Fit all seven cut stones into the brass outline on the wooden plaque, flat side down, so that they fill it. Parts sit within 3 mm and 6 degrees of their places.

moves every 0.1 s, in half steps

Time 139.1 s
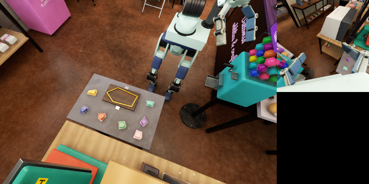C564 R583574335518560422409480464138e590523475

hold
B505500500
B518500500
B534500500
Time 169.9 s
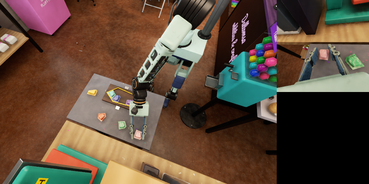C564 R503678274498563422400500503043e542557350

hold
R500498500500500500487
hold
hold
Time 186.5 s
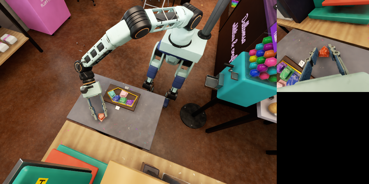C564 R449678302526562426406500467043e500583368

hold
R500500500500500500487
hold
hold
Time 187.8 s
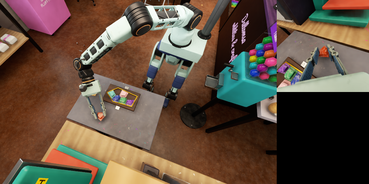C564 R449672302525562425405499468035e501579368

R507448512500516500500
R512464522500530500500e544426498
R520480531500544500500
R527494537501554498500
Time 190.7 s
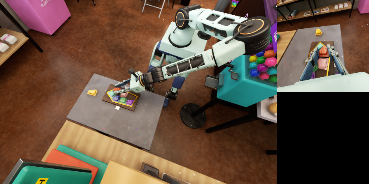C564 R472672340422562505506501600035e595573340

R500510500
R501504498
R500502500
hold
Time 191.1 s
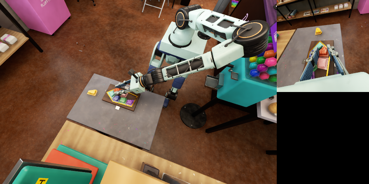C564 R472673340421562505506500600035e596575339

hold
hold
hold
R500500500500502500500
R500502500500504500500
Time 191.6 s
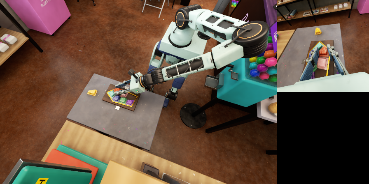C564 R472674340422562506507500600035e596576339

R500506500
R500508500
R500508500
R500508500
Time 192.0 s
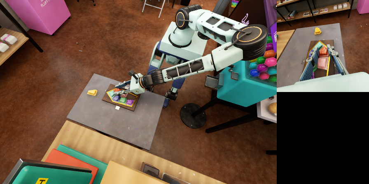C564 R473675340421561506508500600035e597578339

R499508502
hold
hold
R499500502500500500510
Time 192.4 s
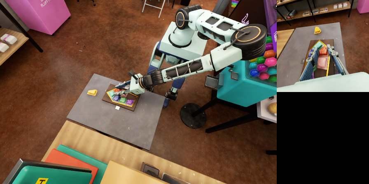C564 R472676340422562506508500600035e596578339

R499500502500500500503
hold
hold
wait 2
R500492500
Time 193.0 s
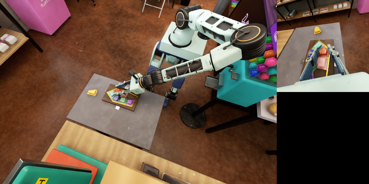C564 R472676340422562506508500600038e596577339

R500482500
R496470499
R485464500500502500507
R456472500500506500500
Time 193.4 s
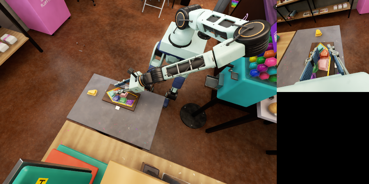C564 R471670340422562506508500600040e597575340

R424488497501510498500
R395498497501514498500
R382500497500516500500
R390506499498514499500
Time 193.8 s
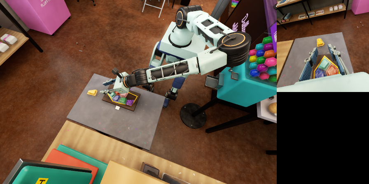C564 R450668340423563515518500598045e582583333

R404512500498510499500
R436518498498506499500
R468522497
R490516497
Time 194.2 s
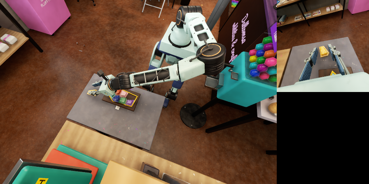C564 R435672339425563519524500597045e568591331

R498508499
R500504500500500500500
hold
hold
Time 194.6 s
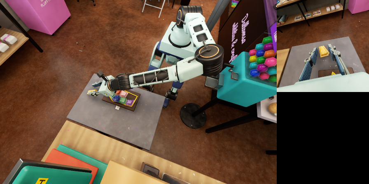C564 R435673339425563519524500597045e567592331

hold
R500506500
R500514500
R500520500e501520496
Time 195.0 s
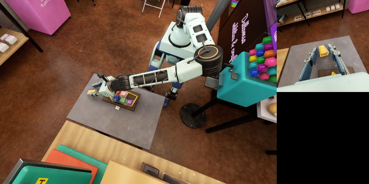C564 R435675339425563518524500597045e567592330

R500522500500500500493
R500518500
R500512500
hold
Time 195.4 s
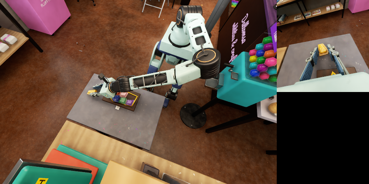C564 R435678339425563519524500597038e567596330

R500502500
R500500500500500500487
hold
R500500500
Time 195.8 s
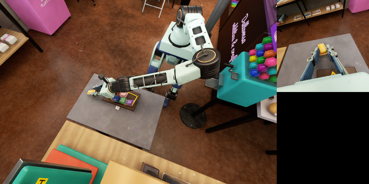C564 R435678339425563519524500597030e567596330

hold
hold
R500500500500500500494
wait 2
R500490500
R500478500
R502456501500498500500
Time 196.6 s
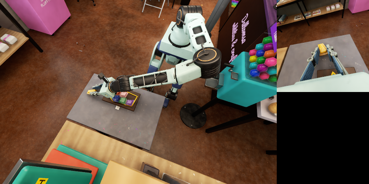C564 R435676339425563518524500597030e567594330

R506442500500492500500
R515452500500480500500
R522474504501466498500
R528490504501456498500e413332592
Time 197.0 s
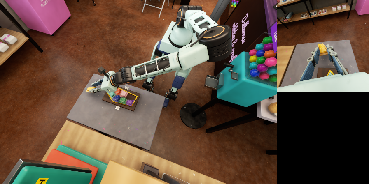C564 R438667340423563507509499600030e563571337

R532494497501450498500e401356607
R538498492499442498500e398390610
R540500491499438498500e399418610
R542500491499434498500
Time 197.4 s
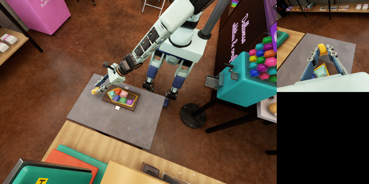C564 R446666339426563476468499595030e542547359

R541500495499432498500e410460603
R541502495499432498500e419476593
R540502497499432498500e432490578
R540502497499432498500
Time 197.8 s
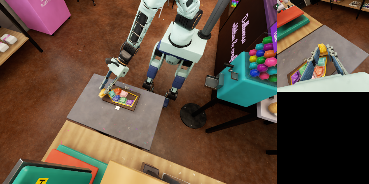C564 R455665338447563443426499568030e526541378

R540504499501432498500
R537506500501434498500
R537506500501434498500
R535506500501434498500
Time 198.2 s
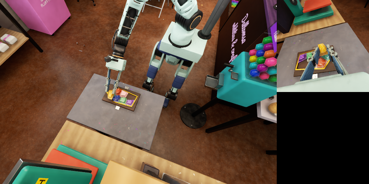C564 R464665337481563424403499523030e517543387

R535506500502434499500
R535506500502434499500
R536504498500434500500
R535504495500434500500
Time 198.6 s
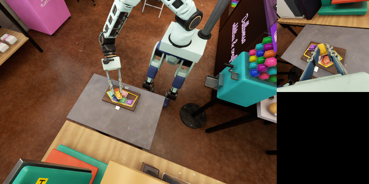C564 R472665336521563425404499472030e509550386

R535504493500436500500
R540504493500436500500
R540502493500436500500
R536504492500438500500
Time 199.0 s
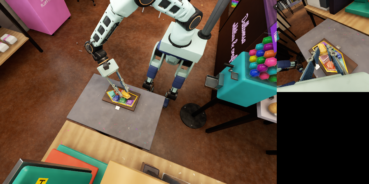C564 R481666335553564444428499430030e505559381

R534512491500444500500
R527518493500458500500
R516520496500476500500
R506520500498488499500
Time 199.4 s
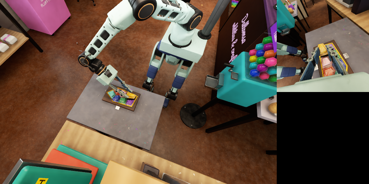C564 R486669333568564465455500411030e503567374

R502514501
hold
hold
hold
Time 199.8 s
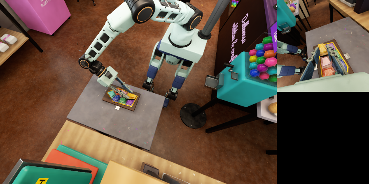C564 R487671333569563466456499410030e502569374

hold
R500506500
R500512500
R500510500
